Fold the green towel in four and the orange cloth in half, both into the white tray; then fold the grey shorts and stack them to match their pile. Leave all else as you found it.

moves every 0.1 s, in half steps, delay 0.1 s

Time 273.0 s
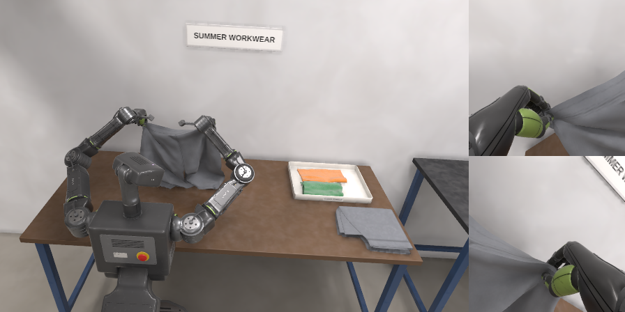C531 R475709641502591542504458591000t515546620i516561625m503558624r487554622l472556609e522714555 L397705648502591542495542410000t520450620i522440627m504450623r488450621l473448610e339714573

hold
L495496497
hold
hold
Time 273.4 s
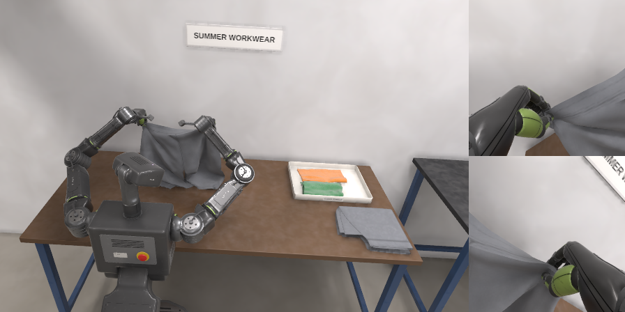C531 R475709641502591542504458591000t515546620i516561625m503558624r487554621l472556609e522714555 L396705648502591542495542410000t520450620i522440627m504450623r488450621l473448610e339714573

hold
R499496498
R499492498e501490496 L499494498
R499484498e500480498 L499486498e500486500
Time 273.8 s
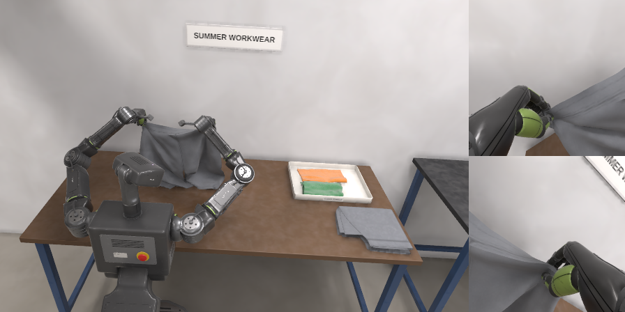C531 R475709641502591542504458591000t515546620i516561625m503558624r487554621l472556609e522714554 L396705648502591542495542410000t520450620i522440627m504450623r488450621l473448610e339714573

R499472498e500474500 L499474496e500474500
R499464498e500466502 L497462495e500464500
R499456498e498458501 L497454497e500458500
R499446498e496454501 L499446498e504452499
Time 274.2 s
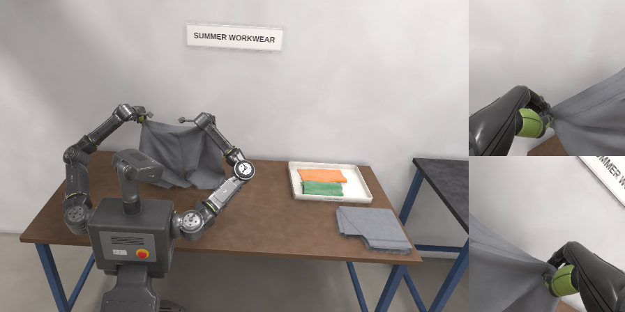C531 R475703641502591542504458591000t515546620i516561625m503558624r487554621l472556609e522706554 L396698648502591542495542410000t520450620i522440627m504450623r488450621l473448610e339707573

R499444496e495454503 L499446498e506454499
R499446496e496454501 L499448498e504454501
R499452498e498456501 L499454498e502458500
R499454498e498458501 L499456498e502458500
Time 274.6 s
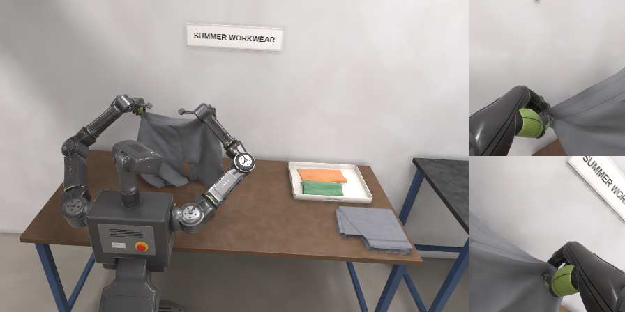C531 R475692641502591542504458591000t515546620i516561625m503558624r487554621l472556609e522696554 L396688648502591542495542410000t520450620i522440627m504450623r488450621l473448610e339696573

R499458498e500462502 L499458498e500462500
R499456498e500460502 L499456498e502460500
R499458498e500460502 L499458496e500460502
R499454496e500456500 L497456495e500458500
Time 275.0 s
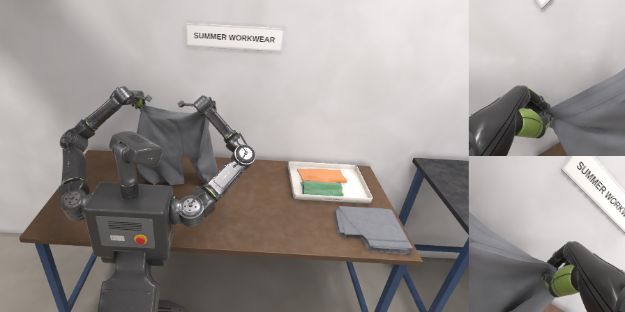C531 R475683641502591542504458591000t515546620i516561625m503558624r487554621l472556609e522688554 L396679648502591542495542410000t520450620i522440627m504450623r488450621l473448610e339688573

R499454496e498458501 L497454497e502458500
R499456496e498460501 L497456497e502460500
R499460498e500462502 L499460498e501462502
R499456498e500458502 L499458498e501460502
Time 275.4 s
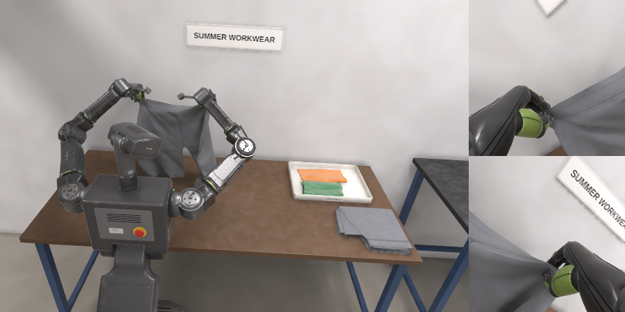C531 R475674641502591542504458591000t515546620i516561625m503558624r487554621l472556609e522679554 L396670648502591542495542409000t520450620i522440627m504450623r488450621l473448610e339679573

R499452498e498456501 L499452498e502456500
R499452496e498458501 L499454496e502458500
R497456495e498460501 L499458496e502460500
R499460498e500462502 L497460495e500464502
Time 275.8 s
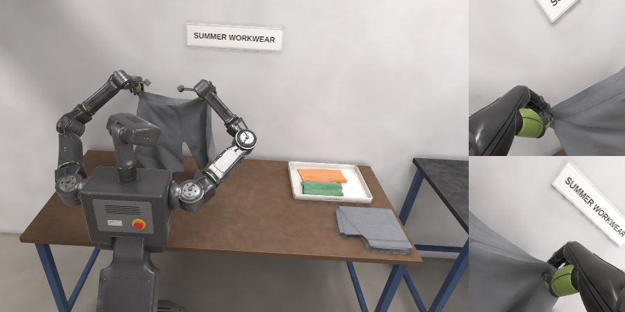C531 R475665641502591542504458591000t515546620i516561625m503558624r487554621l472556609e522670554 L396661648502591542495542410000t520450620i522440627m504450623r488450621l473448610e339670573

R499458498e500460502 L497456497e500460502
R499458498e500460502 L499460498e500460502
R499464496e502462500 L499466498e498464501
R499476496e502476500 L497478495e498476501
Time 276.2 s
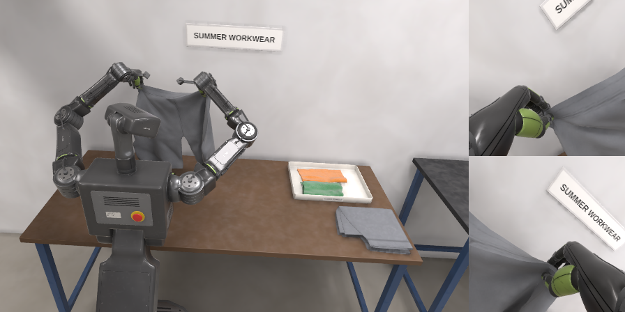C531 R475657641502591542504458591000t515546620i516561625m503558624r487554621l472556609e522661554 L396653648502591542495542410000t520450620i522440627m504450623r488450621l473448610e339661573

L499488496
hold
hold
hold
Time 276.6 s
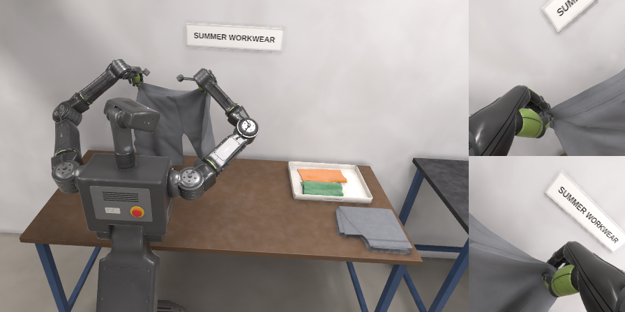C531 R475655641502591542504458591000t515546620i516561625m503558624r487554621l472556609e523660554 L396651648502591542495542410000t520450620i522440627m504450623r488450621l473448610e338660573

hold
hold
hold
hold
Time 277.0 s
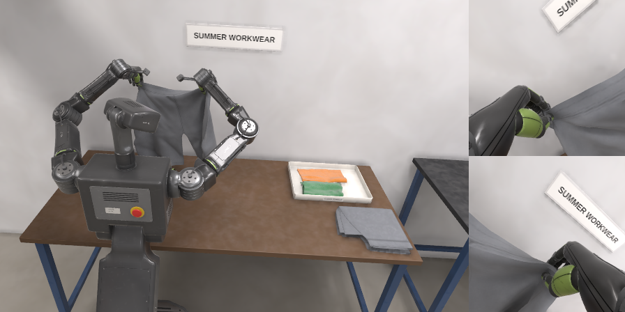C531 R475655641502591542504458591000t515546620i516561625m503558624r487554621l472556609e523660554 L396651648502591542495542410000t520450620i522440627m504450623r488450621l473448610e338660573

hold
hold
hold
hold
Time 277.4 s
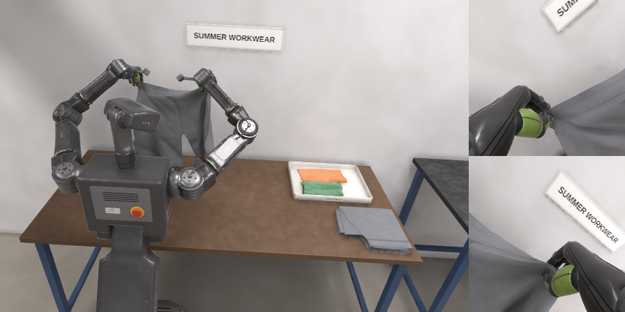C531 R475655641502591542504458591000t515546620i516561625m503558624r487554621l472556609e523660554 L396651648502591542495542410000t520450620i522440627m504450623r488450621l473448610e338660573

hold
L497496497
hold
hold
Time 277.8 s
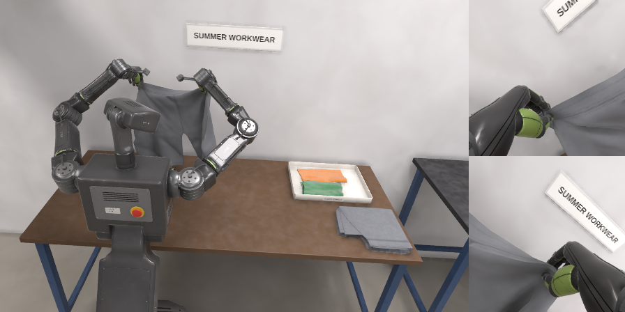C531 R475655641502591542504458591000t515546620i516561625m503558624r487554621l472556609e523660554 L396651648502591542495542410000t520450620i522440627m504450623r488450621l473448610e338660573

hold
hold
hold
hold
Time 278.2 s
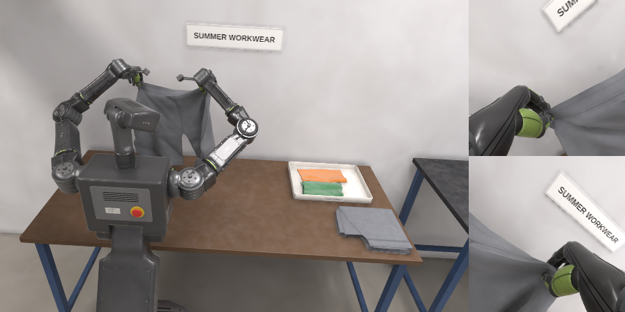C531 R475655641502591542504458591000t515546620i516561625m503558624r487554621l472556609e523660554 L396651648502591542495542410000t520450620i522440627m504450623r488450621l473448610e338660573

hold
hold
hold
hold
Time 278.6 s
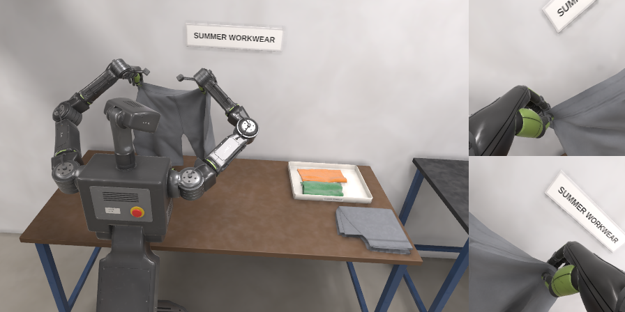C531 R475655641502591542504458591000t515546620i516561625m503558624r487554621l472556609e523660554 L396651648502591542495542410000t520450620i522440627m504450623r488450621l473448610e338660573

hold
hold
hold
hold
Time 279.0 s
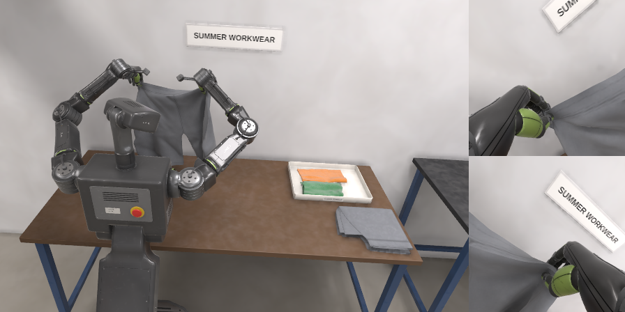C531 R475655641502591542504458591000t515546620i516561625m503558624r487554621l472556609e523660554 L396651648502591542495542410000t520450620i522440627m504450623r488450621l473448610e338660573

hold
hold
hold
hold
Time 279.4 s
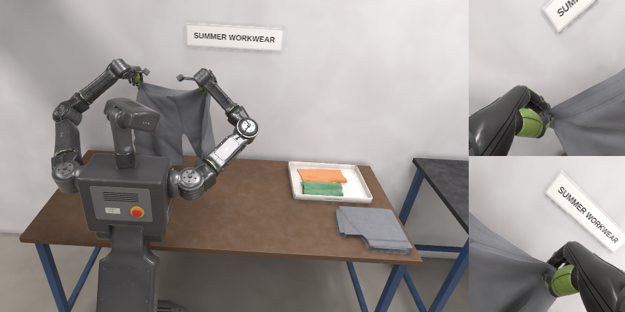C531 R475655641502591542504458591000t515546620i516561625m503558624r487554621l472556609e523660554 L396651648502591542495542410000t520450620i522440627m504450623r488450621l473448610e338660573

hold
hold
hold
hold
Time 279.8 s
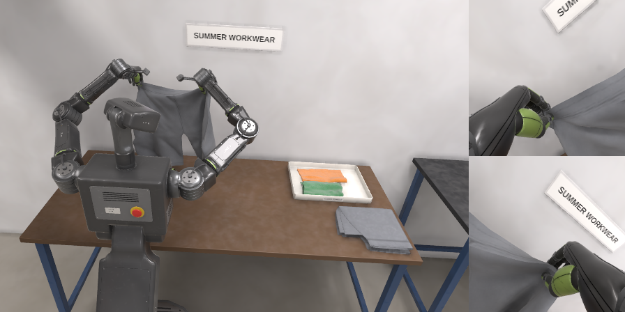C531 R475655641502591542504458591000t515546620i516561625m503558624r487554621l472556609e523660554 L396651648502591542495542410000t520450620i522440627m504450623r488450621l473448610e338660573

hold
hold
hold
hold
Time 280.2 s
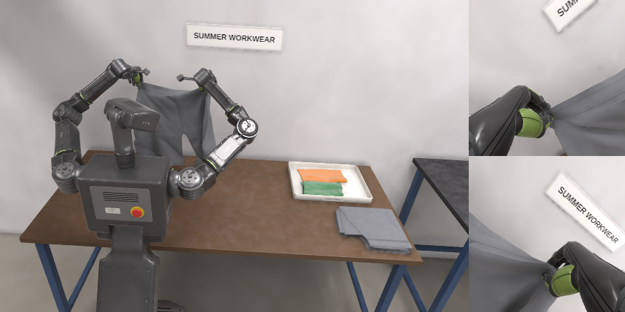C531 R475655641502591542504458591000t515546620i516561625m503558624r487554621l472556609e523660554 L396651648502591542495542410000t520450620i522440627m504450623r488450621l473448610e338660573

hold
hold
hold
hold
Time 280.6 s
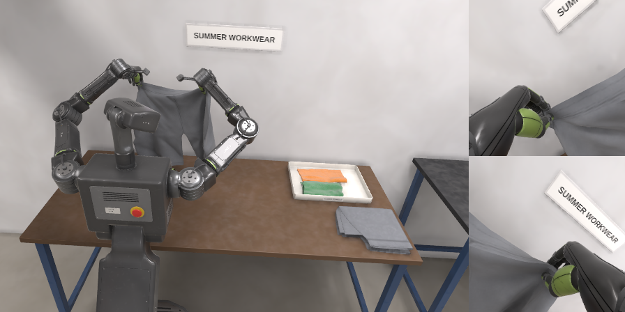C531 R475655641502591542504458591000t515546620i516561625m503558624r487554621l472556609e523660554 L396651648502591542495542410000t520450620i522440627m504450623r488450621l473448610e338660573

hold
hold
hold
hold
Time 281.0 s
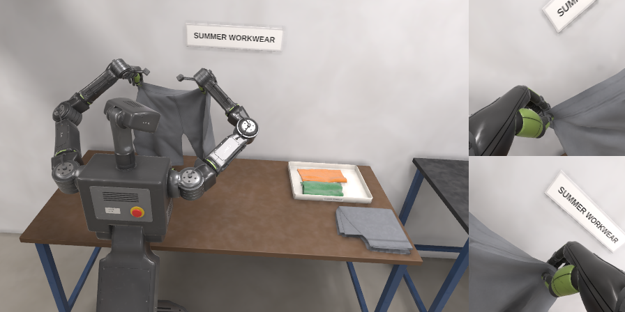C531 R475655641502591542504458591000t515546620i516561625m503558624r487554621l472556609e523660554 L396651648502591542495542410000t520450620i522440627m504450623r488450621l473448610e338660573

hold
hold
hold
hold
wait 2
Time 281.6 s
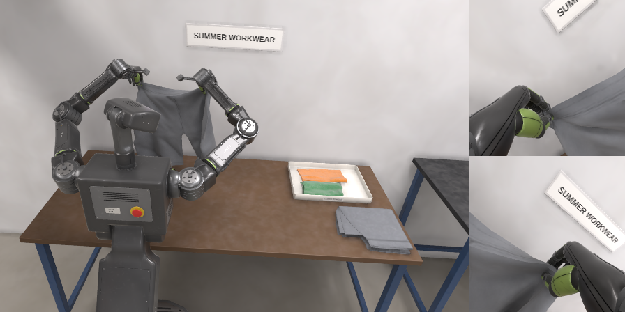C531 R475655641502591542504458591000t515546620i516561625m503558624r487554621l472556609e523660554 L396651648502591542495542410000t520450620i522440627m504450623r488450621l473448610e338660573

hold
hold
hold
hold
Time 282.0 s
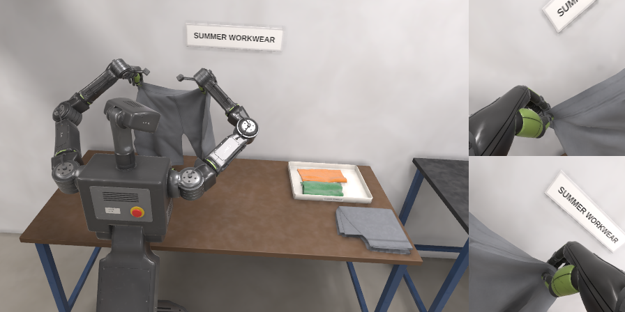C531 R475655641502591542504458591000t515546620i516561625m503558624r487554621l472556609e523660554 L396651648502591542495542410000t520450620i522440627m504450623r488450621l473448610e338660573

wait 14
R508496502502500499500 L508498502502500499500
R517496508504498499500 L515500508504500499500
R522498513506496501500 L522504513
R523500516506496501500 L523504516506500499500
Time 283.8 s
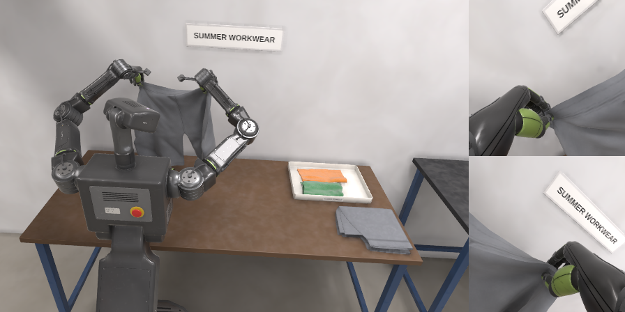C531 R477655643502590544503456590000t515546620i516561625m503558624r487554621l472556609e524661553 L398651649503590544495544410000t520450620i522440627m504450623r488450621l473448610e341660574

R527502517506496499500 L527504517506500499500
R529500517506494499500 L525506516506500499500
R527502518508494500500 L527508518508500500500
R528502519508494500500 L528510521508500500500
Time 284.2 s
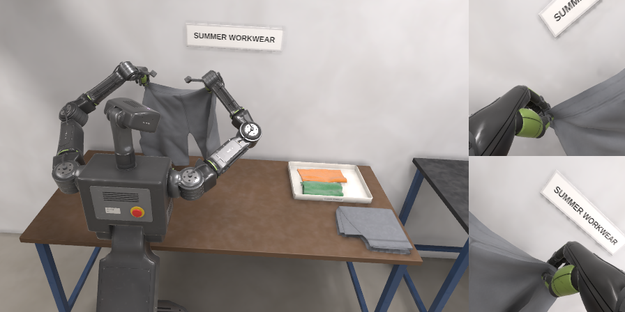C531 R483656647500588547500453588000t515546620i516561625m503558624r487554621l472556609e527665552 L404653654503588547495547412000t520450620i522440627m504450623r488450621l473448610e345662576

R530504521508494500500 L529510523509500498500
R529506523508494500500 L527512525509500498500
R529508525510492500500 L527516525509502498500
R527508527510492500500 L527518527510502500500
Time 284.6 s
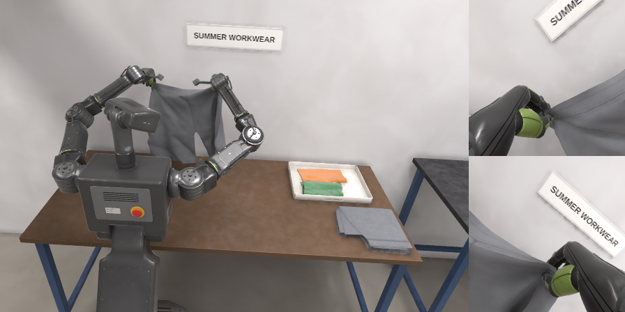C531 R490657653497585553496447585000t515546620i516561625m503558624r487554621l472556609e529669551 L411656660503585552495552415000t520450620i522440627m504450623r488450621l473448610e351664577

R527508527510492500500 L525518526510500500500
R524510528510492500500 L524518528511500498500
R524512530510490500500e501514502 L524522530511500498500
R525516535510490502500 L522526536511500498500
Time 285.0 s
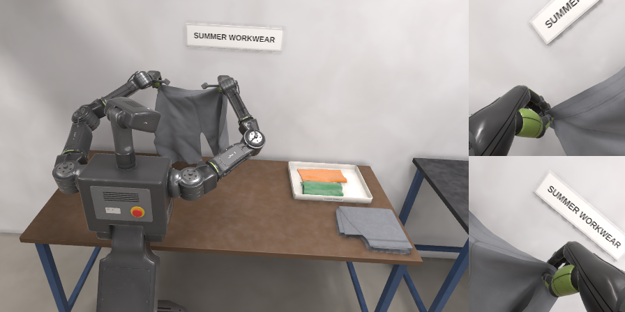C531 R496660660493581558491442581000t515546620i516561625m503558624r487554621l472556609e530672552 L417660667504581558495558419000t520450620i522440627m504450623r488450621l473448610e356668579

R526518539512490503500 L524530538513500499500
R524522538512490503500 L524532538513500499500
R520524536512488501500 L520534536513500497500
R518524529512488501500 L516536530513500497500e527522506
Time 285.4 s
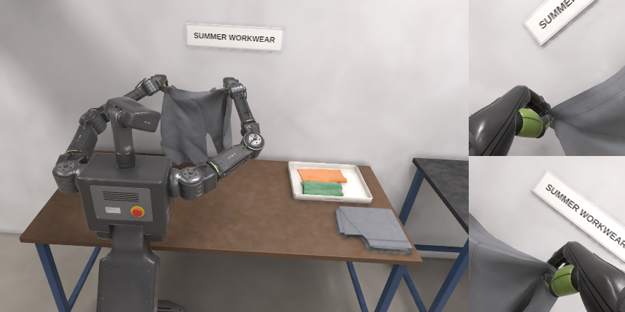C531 R502665669487576563486435575000t515546620i516561625m503558624r487554621l472556609e528677554 L423667676504576565495565424000t520450620i522440627m504450623r488450621l473448610e362673581

R512526519512490503500 L510540521511500498500
R506528510512492503500 L504538509511500498500
R500534502508494502500 L498544501
R497540497 L494548499
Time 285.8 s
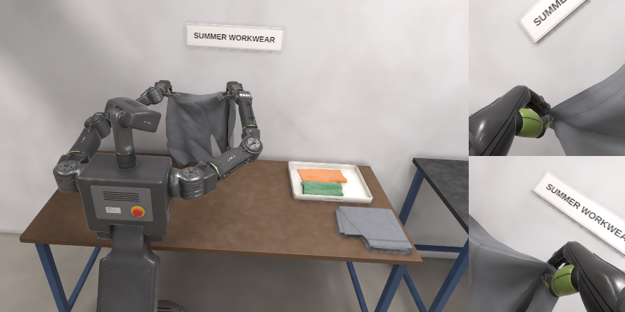C531 R504672674481571568481429568000t515546620i516561625m503558624r487554621l472556609e528684555 L426676681505571570495570429000t520450620i522440627m504450623r488450621l473448610e363679581

R491540496 L492550498
R491542496 L490548498
R487536495 L487538495
R485530494498500500500 L485532494498498500500e492510500
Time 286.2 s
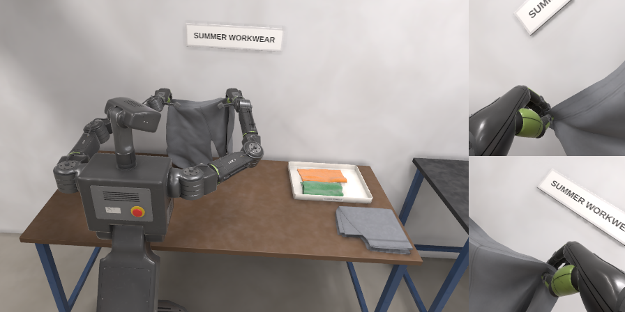C531 R503681674480570568481429568000t515546620i516561625m503558624r487554621l472556609e530689554 L425687681505571570495571429000t520450620i522440627m504450623r488450621l473448610e360685582

R478524491497500497500 L479526491e485510501
R472520487 L472522487498500501500
R467518484496500499500e503502495 L469522485496500501500
R467514482e502500499 L467516484496500501500
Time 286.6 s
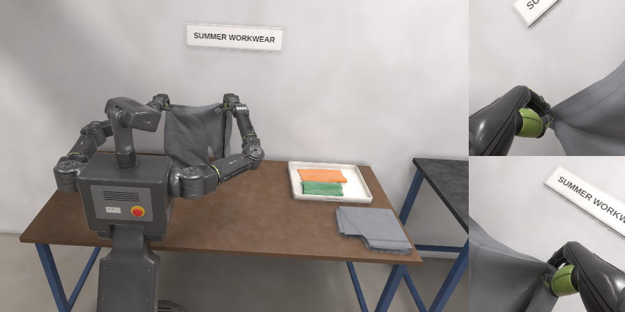C531 R499687673481572567480431569000t515546620i516561625m503558624r487554621l472556609e531689552 L420694679504572569495569428000t520450620i522440627m504450623r488450621l473448610e354688581

R468510480498500500500e502502499 L467514482
R465510482498500500500e500504500 L467510482498500500500
R467510482 L469508483496500499500
R473504485498500500500 L473502485
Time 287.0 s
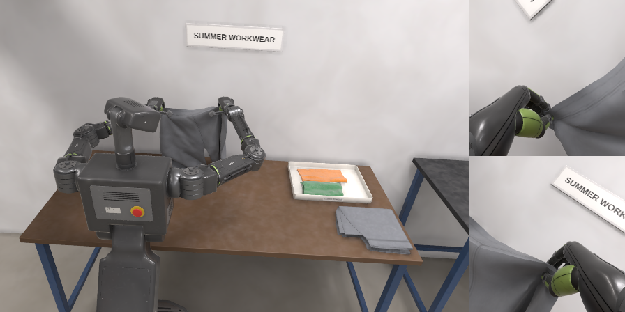C531 R492691669482573565480432571000t515546620i516561625m503558624r487554621l472556609e532690551 L414697676504574567495568426000t520450620i522440627m504450623r488450621l473448610e347689580

R484502490 L482502490
hold
R497496495
hold
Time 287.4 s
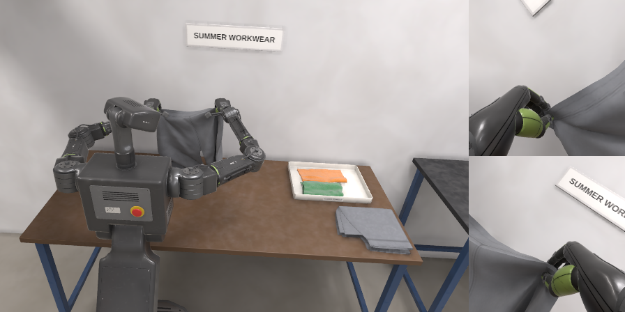C531 R490691668482574565480433571000t515546620i516561625m503558624r487554621l472556609e532691551 L411698675505574567495567426000t520450620i522440627m504450623r488450621l473448610e345690580

hold
hold
R495494495
R493494494
